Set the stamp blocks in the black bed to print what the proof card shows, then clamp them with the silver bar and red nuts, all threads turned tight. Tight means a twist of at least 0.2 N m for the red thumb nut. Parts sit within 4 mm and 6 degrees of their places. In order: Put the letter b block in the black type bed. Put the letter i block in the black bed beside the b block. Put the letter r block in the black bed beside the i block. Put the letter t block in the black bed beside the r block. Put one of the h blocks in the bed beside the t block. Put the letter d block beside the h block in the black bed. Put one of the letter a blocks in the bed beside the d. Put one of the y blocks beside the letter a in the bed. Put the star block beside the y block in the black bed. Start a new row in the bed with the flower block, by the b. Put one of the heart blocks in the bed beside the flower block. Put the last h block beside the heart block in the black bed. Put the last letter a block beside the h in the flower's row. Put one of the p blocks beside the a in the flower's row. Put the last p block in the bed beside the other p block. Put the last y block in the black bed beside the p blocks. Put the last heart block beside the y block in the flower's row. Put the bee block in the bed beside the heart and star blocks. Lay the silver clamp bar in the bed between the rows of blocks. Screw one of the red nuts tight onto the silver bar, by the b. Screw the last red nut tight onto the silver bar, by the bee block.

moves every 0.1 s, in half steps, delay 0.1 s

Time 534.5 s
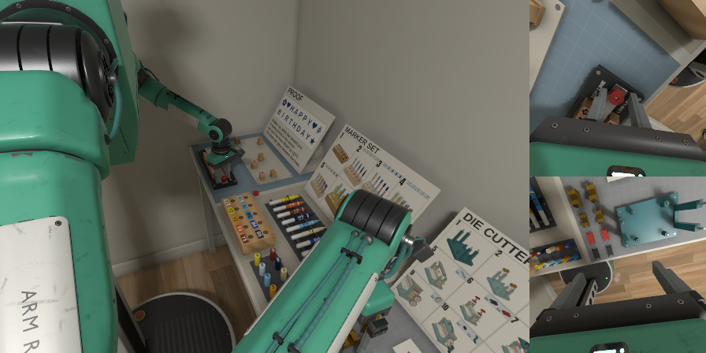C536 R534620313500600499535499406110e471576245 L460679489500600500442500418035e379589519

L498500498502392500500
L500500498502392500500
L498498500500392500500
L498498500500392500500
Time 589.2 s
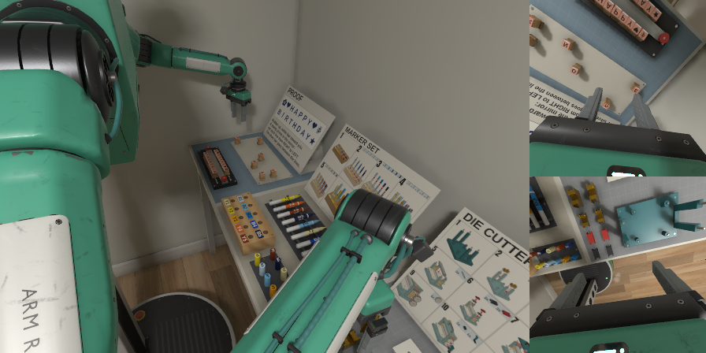C536 R534620313500600499535499406110e471576245 L472641552500600499426500567050e382567533

done
